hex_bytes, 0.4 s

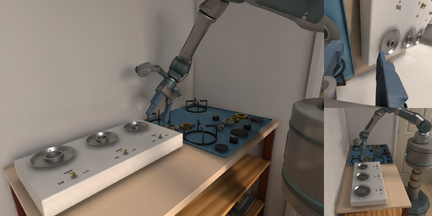R -59 280 870, -55 75 -36, -63 -66 -42, 79. Base. Camera 387, -1 28 96, 100 3 0

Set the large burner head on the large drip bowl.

7E46F37C2A46680A391F2800800800
